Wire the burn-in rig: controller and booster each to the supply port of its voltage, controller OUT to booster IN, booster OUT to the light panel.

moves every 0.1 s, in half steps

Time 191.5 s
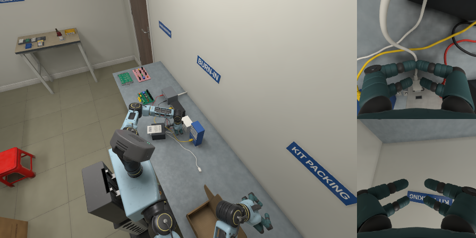C550 R591685284581557512477514596025t519480609i519520609m481520609r481480609e521686213 L502777445500600500464500593000t519505608i519493608m481486608r481514608e426709442

hold
hold
hold
L508500504502500500500t500493494i500510492m500511493r500490493
L516500509502500498500t500492494i500512491m500512492r500488492
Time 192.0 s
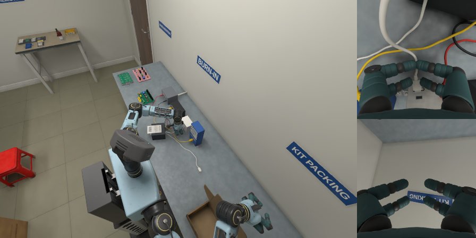C550 R591685284581557512477514596025t519480609i519520609m481520609r481480609e521686213 L502777445500600500464499593000t519505609i519493608m481486608r481514608e426709442

L521500511t500491493i500512490m500513491
L521500511502500498500r500488491
L514498509
L512498505
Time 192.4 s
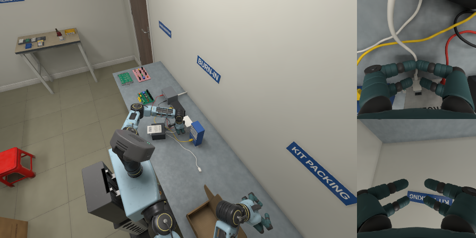C550 R591686284581558512477514596025t519480609i519520609m481520609r481480609e521686213 L505777447500600501464499593000t519505608i519493608m481486608r481513608e429710442

L508498506
L508498504
L508498504
L510498504
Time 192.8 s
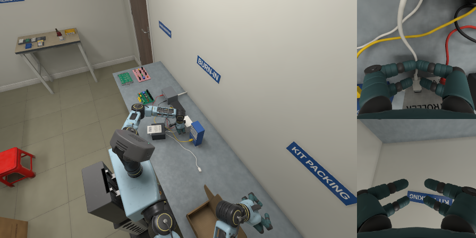C550 R591685284581557512477514596025t519480609i519520609m481520609r481480609e521686213 L507777448500600501464499593000t519505608i519493608m481486608r481513608e431710442

L510498506
L512498505
L512500507
L514500507
